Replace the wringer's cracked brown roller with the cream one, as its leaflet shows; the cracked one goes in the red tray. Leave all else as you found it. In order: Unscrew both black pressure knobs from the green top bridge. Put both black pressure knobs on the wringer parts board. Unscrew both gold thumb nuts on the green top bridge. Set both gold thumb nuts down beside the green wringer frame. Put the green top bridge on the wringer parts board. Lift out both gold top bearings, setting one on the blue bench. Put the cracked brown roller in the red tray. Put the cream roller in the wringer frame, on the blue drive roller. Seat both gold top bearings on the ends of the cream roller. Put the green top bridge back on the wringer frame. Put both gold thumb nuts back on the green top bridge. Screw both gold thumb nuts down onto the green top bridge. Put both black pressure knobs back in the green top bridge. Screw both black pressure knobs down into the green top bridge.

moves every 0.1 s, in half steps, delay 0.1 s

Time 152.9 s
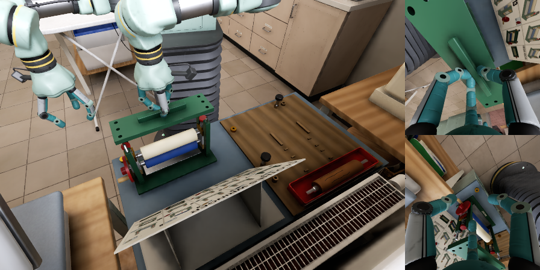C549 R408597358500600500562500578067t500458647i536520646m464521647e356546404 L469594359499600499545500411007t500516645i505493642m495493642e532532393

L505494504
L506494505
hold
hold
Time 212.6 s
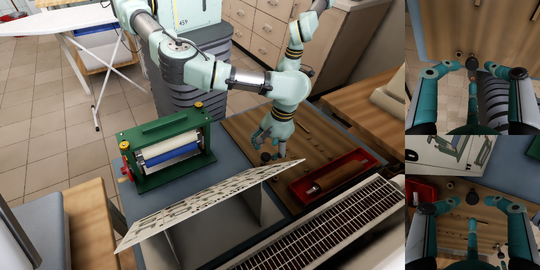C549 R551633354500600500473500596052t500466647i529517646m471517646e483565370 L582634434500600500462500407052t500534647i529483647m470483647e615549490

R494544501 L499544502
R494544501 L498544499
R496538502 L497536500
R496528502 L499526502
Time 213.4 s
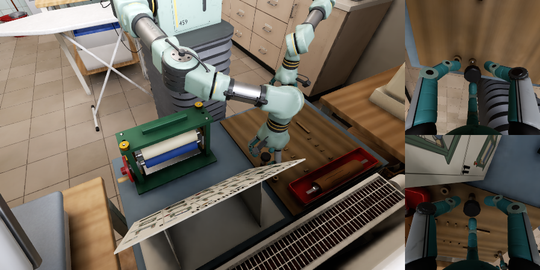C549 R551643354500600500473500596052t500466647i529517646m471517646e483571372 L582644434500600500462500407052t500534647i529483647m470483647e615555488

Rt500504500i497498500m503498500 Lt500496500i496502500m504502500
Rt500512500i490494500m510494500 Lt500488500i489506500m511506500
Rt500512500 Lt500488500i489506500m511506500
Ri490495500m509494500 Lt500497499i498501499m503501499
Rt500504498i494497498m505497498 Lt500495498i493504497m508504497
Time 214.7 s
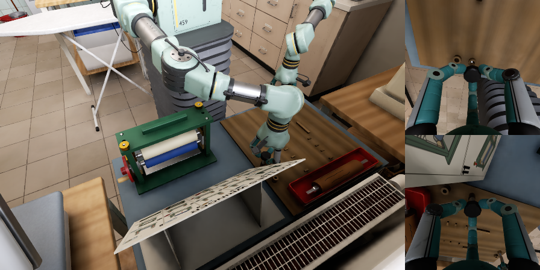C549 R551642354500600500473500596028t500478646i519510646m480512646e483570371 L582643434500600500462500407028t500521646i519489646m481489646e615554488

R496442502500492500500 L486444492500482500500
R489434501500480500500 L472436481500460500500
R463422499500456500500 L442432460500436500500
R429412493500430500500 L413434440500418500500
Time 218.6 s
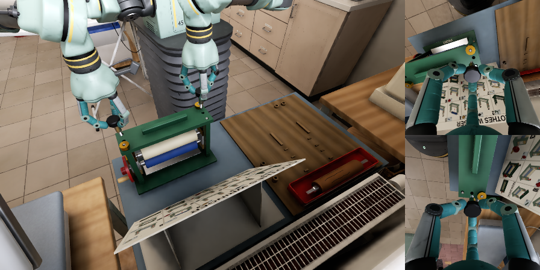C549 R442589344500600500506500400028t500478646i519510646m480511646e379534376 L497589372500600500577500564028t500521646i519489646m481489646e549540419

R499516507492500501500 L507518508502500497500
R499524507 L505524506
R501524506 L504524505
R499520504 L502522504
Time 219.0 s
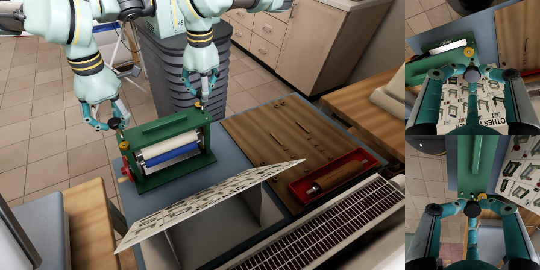C549 R442592344500600497506497400028t500478646i519510646m480511646e378536376 L498593373501600501576498564028t500521646i519489646m481489646e549542419

R500516503 L502518504
R500514503 L502516504i480510490m520509490
R500512503 L500512503
hold
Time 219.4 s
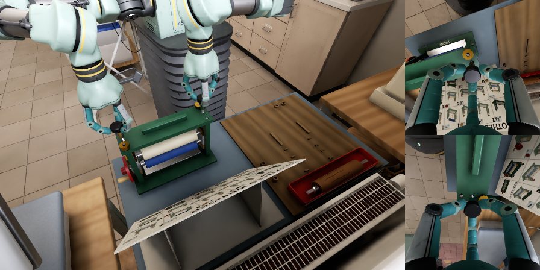C549 R442596344500600497506497400028t500478646i519510646m480511646e378537376 L498596373502600501576498564028t500521646i519489646m481489646e550544418

hold
R500498503
hold
Ri484489491m518488489
hold
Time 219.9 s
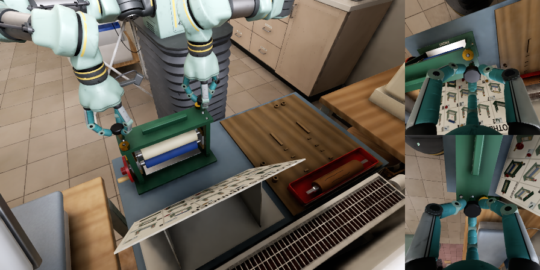C549 R442597344500600497506497400028t500478646i519510646m480511646e378537376 L498597373502600501577498564028t500521646i519489646m481489646e550544418

hold
L502498504
L505498506
hold
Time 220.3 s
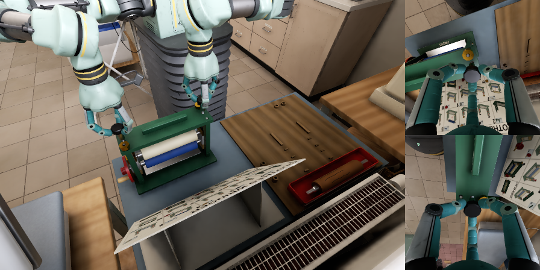C549 R442597344500600497506497400028t500478646i519510646m481511645e378537376 L498597373502600501577498564028t500521646i519489646m481489646e550545418

hold
hold
hold
R500506503 L499508504
R500516503500502500500 L501516506500502500500
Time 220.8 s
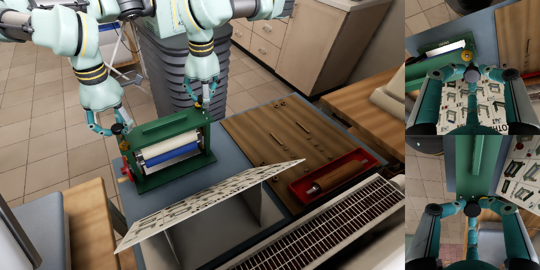C549 R442597344500600497506497400028t500478646i519510646m481511645e378538376 L498597373502600501577498564028t500521646i519489646m481489646e551545419

R500516503500516500500 L502516504500516500500
R500508503501536498500 L503508502500536500500
R500502503503576500500i483491491m516488490 L504502505500574500500
R500502503504612498500 L504502505500612503500
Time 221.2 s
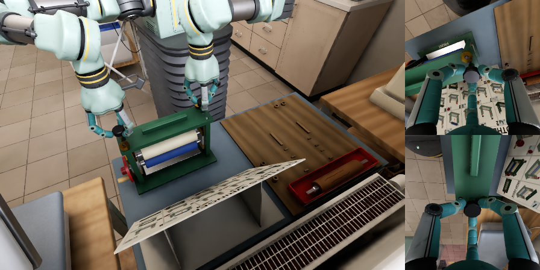C549 R442599344500600497494497400028t500478646i519509645m481511645e378539376 L498599373501600501584498554028t500520645i519487646m480488646e551545419

R500502503506638499500 L504502505500638503500
R499502502506648499500 L504502505500648503500
R499500502504652501500 L504502505502650501500e500486503
R500500503502652501500e502506497 L504502505500652500500
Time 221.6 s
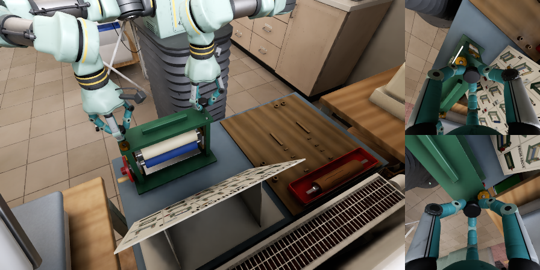C549 R442599344500600500426500433028t500478646i519509645m480510645e379540375 L498599373500600500598500480028t500520645i518487646m479489646e552541419

R500500503502652501500 L504502505500652500500
R500500503500652500500 L502502507501652498500i483513490m523509489
R500500503500652500500 L502502507501652498500
R500500503500652503500 L502502507501652498500
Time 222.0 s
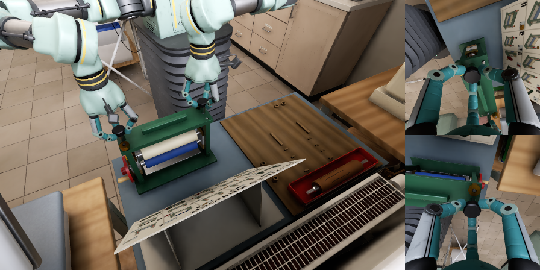C549 R442599344500600500401500515028t500478646i519510645m480511645e379542375 L498599372500600499547499412028t500520645i517488646m479490646e551537420

R500500503500652503500 L504502508503652500500m524507489
R500500503502652501500e501504498 L504502508503652500500
R500500503500652500500 L505502506503652500500
R500500503500652500500 L505502506501652498500
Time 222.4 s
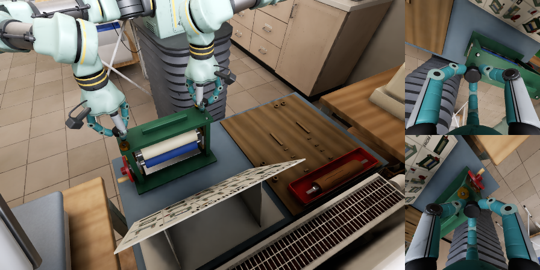C549 R442599344500600500449500586028t500478646i518510645m480511645e379543375 L498599372500600500462500408028t500522646i518489646m480490646e550533420

R500500503500652503500 L505502506500652500500
R502500501502652501500t499515493i485490492m517487491 L507502508501652498500
R502500501502652501500 L507502508501652498500e496498499
R502500501502654501500 L506502505501652498500
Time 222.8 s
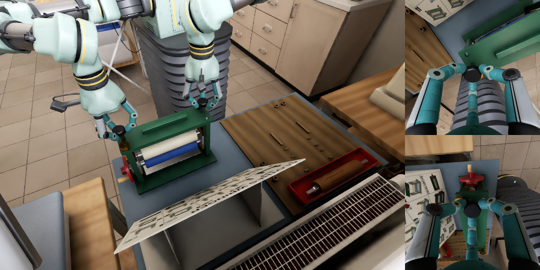C549 R442599344500600500533500594028t500478646i519510645m480511645e379545375 L498599373500600500404500471028t500522646i520491646m481490646e550531421

R500500503500654503500 L506502505501652498500i480508490m520507490
R499500502500652503500 L506502505501652498500
R499500502500652503500e501508498 L506502505501652498500
R499500502500652500500 L506502505501652498500
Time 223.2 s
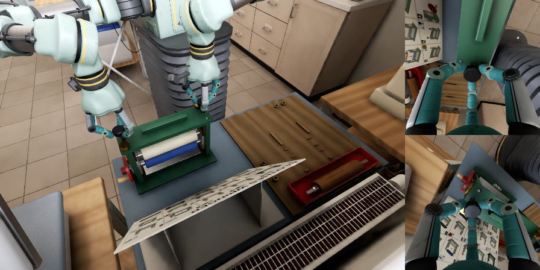C549 R442599344500600500594500534028t500478646i519510645m480511645e379546374 L498599373500600500417500556028t500522646i521490646m483489646e549529421

R499500502500652500500 L506502505501652498500i478508489m518509490
R499500502500644500500 L505502504500644500500
R499500502502604501500 L505502504500602500500
R499500502502558501500
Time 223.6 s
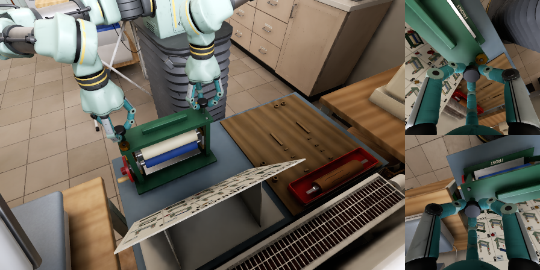C549 R442599344501600500587500452028t500478646i519509645m481511645e379548374 L498599373500600500487500599028t500520645i521489646m483488646e549528421

Ri483491492m516487491 L505502504500520497500m518511490
hold
hold
hold
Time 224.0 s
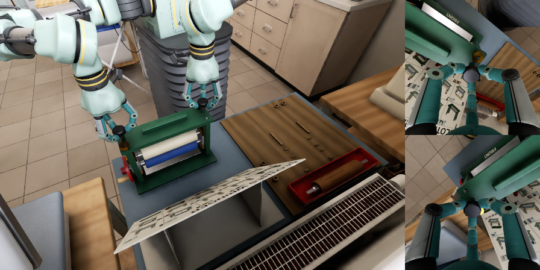C549 R442599344500600500579500438028t500478646i520510645m481511645e379548374 L498599373500600500502500600028t500520645i521489646m482488646e548528421

R500500503499496502500t500508497i491495496m508493496 L505502504500496500500t500493498i488505496m510506496
R499500502499486502500t500501500i499500500m501500500 L505502504500486500500t500501500i499500500m501500500
R499500502500448500500t500499500i501501500m499501500 L505502504500448500500t500502500i501499500m499499500
R499500502500406500500t500497500i502501500m498501500 L505502504500406500500t500503500i502499500m498499500
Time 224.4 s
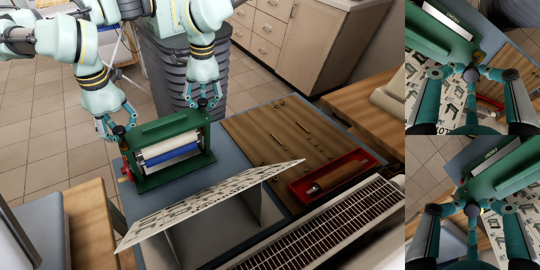C549 R442599344500600500584500446031t500477646i520511646m479512645e379548374 L498599373500600500493500600031t500522646i523488647m482486646e549528421

R499500502500374500500t500496500i503501500m497501500e499488502 L503500502500374500500t500503500i502498500m496499500
R500498503498360499500t500495500i505502500m496503500 L500498503500362500500t500506500i503497499m494498500
R501494506498358499500t500496500i505503500m496502501 L499496504500360500500t500506500m494499500e499516494
R501494506498358499500t500497500i503503501m497502501 L499496504500360500500t500505501i501498500
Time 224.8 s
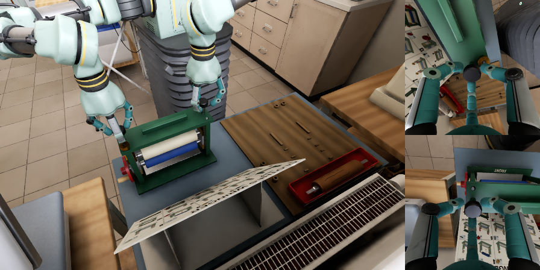C549 R442600344500600500598500520041t500471646i525513646m476514646e379546375 L499600373500600500426500567041t500528646i526485646m477485646e549529421

R499496504500358500500 L499496504500358500500
R500496503500356500500 L500496503498358499500
R500496503500356500500m499501500 L502496504498358499500m499500500
R500496503498358499500 L502496504498360499500
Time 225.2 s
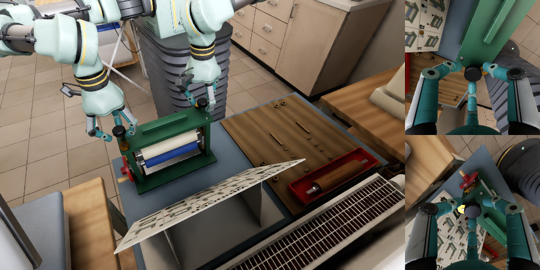C549 R442599344500600500551500586045t500470646i527515647m474515646e379545375 L499600373500600500400500491045t500531647i527484646m474485646e550531421

R500496503498358499500e503488500 L502496504500360500500
R500496503500358500500 L500496503500358500500
R500496503500356500500 L500498503500358500500e499524494
R502496504501358498500 L500498503500358500500
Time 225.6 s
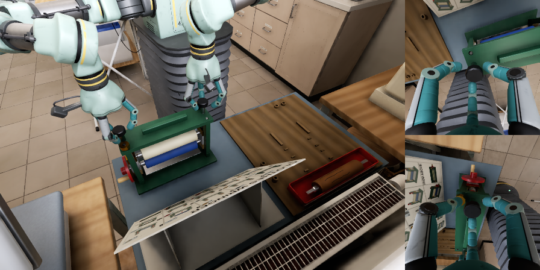C549 R442599344500600500470500595045t500470646i527515647m474515646e379543375 L499599373500600500439500421045t500531647i526484646m474485646e550533420

R500498503500358497500 L500498503500360500500
R502496501500358497500 L500496503500360500500
R500496503498356499500 L500496503498358499500
R500496503498356499500e503486500 L502496504498358499500
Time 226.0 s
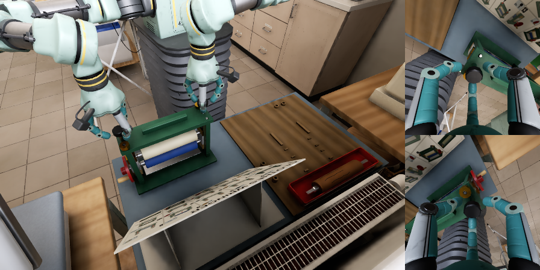C549 R442599344500600500409500542045t500470646i527515647m474515646e379542375 L499599373500600500517500402045t500531647i526484646m474485646e551536420

R502496504498358499500 L501498506500358500500
R500496503498358499500 L499496504500360500500e498526496
R500496503498358499500 L500496503500360500500
R500496503500364500500 L500496503500366500500
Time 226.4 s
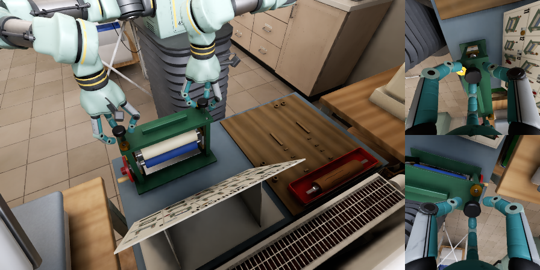C549 R442599344500600500408500460045t500470646i527515647m474515646e379541376 L499599373500600500584500446045t500531647i526484646m474485646e552539420

R500496503500404500500 L500498503500404500500
R500496503500448500500
hold
L499496504500496500500
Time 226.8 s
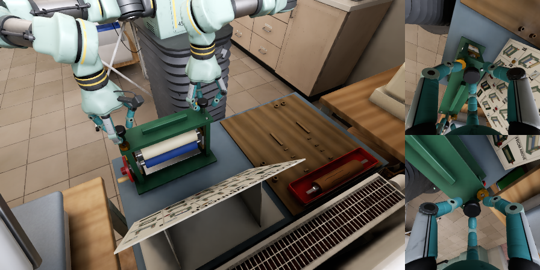C549 R442599344500600500433500426045t500470646i527515647m474515646e379540375 L499599373500600500599500485045t500531647i526484646m474485646e552541419

hold
hold
L500498503
Rt500508500i492496500m507496500 Lt500491500i493504500m507504500
Rt500502500i498499499m501499500 Lt500497500i499501500m502501500
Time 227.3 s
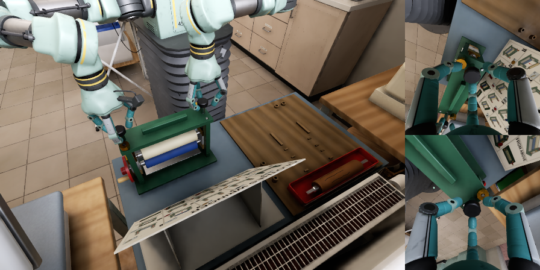C549 R442599344500600500433500426042t500472646i525515647m475515646e379540375 L499599373500600501599500486042t500528647i525485647m475486646e552541419

Rt500506498i491495496m508495497 Lt500493498i491505497m509505497
Rt500505500i495497500m504498500 Lt500495500i496503500m499500500
Rt500503501i498499501m503499501 Lt500496500m499500500
Rt500499500i501500501m499501501 Lt500497501i503499502
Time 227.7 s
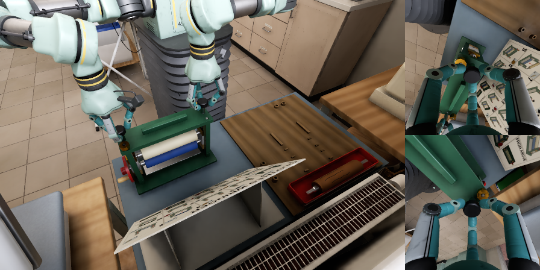C549 R442599344500600500433500426032t500476647i520512646m480512646e379540375 L498599373500600501599500486032t500522647i520488646m476487646e552541419

Rt500505497i493495496m508496496 Lt500497498i496503498m507503498
R500498503t500512494i485491491m515491491 Lt500491496i488507494m515508494
Ri485491492m515491492 Lt500491495i486508493m515509494
Li488506494
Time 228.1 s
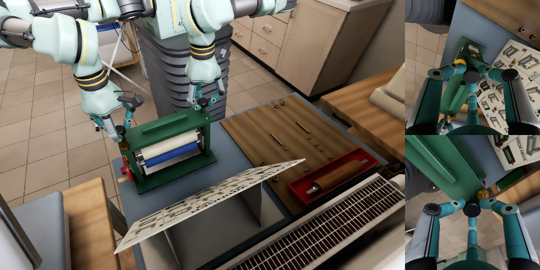C549 R442599344500600500433500426029t500477645i519511645m481511645e379540375 L498599373500600501599500486028t500520646i519490646m478488646e552541419

R502496504500526500500t500512495 L502496504500526500500
R502496504500570500500i485491492 L502496504500570500500
R500496503500612500500m514491493e501500498 L502496504500612500500
R500496503499634502500 L502496504500634500500
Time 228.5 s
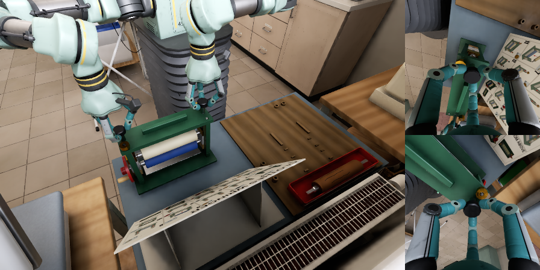C549 R442599344500600500413501451028t500477645i519511645m481511645e379541375 L499599373500600501589500455028t500520645i518490645m478489646e551539420

R500496503500642503500t500512495i484491492m515491492 L501496506500642500500t500491496i488507494m515507493
R500496503500644503500t500513494i484490491 L501496506500644500500t500489495i487508493m517508492e496488502
R500496503500646500500 L501496506500646500500t500487494i485509492m520508491
R500496503499646502500 L501496506500646500500t500486494i485509492
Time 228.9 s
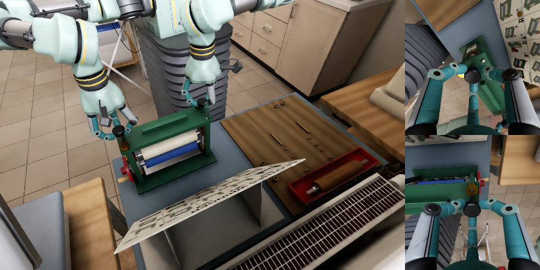C549 R442599344500600501405500532028t500477645i518511645m481511645e379542375 L499599372500600500526500404028t500521646i518490645m477490646e551536420

R500496503499646502500m516490492 L501496508500646500500
R500496503500646503500 L501496508500644500500m520508490
R500496503500644500500 L503496510500644500500
R500494503500644500500 L503496510501644498500
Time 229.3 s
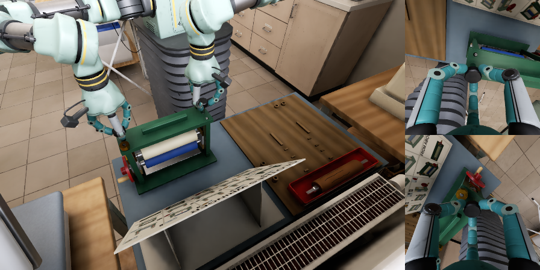C549 R442599344500600500461500592028t500478645i518512645m481511645e378544375 L498599372500600499445500416028t500521646i519492645m478490645e550533420

R500496503499646502500e501504498 L504496508501646498500
R500496503500646503500 L504496508501646498500m518507491
R500496503500646503500 L505496509503644500500
R499496502502644501500 L505496509501644498500
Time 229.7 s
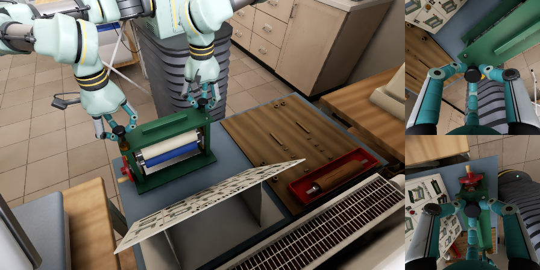C549 R442599344500600500544500590028t500478645i518512645m481511645e379545375 L498599372500600500401500487028t500522646i520493645m480490645e550530421

R499496502502646501500 L507496508501644498500
R499496502500646503500 L507496508501644498500i482505492m516509492
R500496503500646503500 L507496508501644498500t500484492i481505491m515509492
R500494503499646502500t500511496i483489491m516488491e502506497 L507496508501644498500e496500499
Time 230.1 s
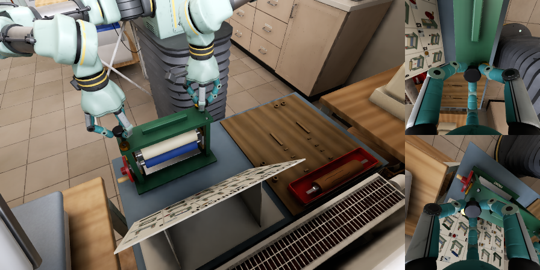C549 R442600344500600500596500527028t500478645i519512645m482512645e379547374 L498599373500600500424500565028t500521646i521493646m481489645e549528421

R500494503499646502500 L508496506500646500500
R499496504499644502500 L508496506500646500500t500485494i480506491m514511492
R499496504502620501500 L506496505500620500500
R499496504500574500500 L508496503500574497500
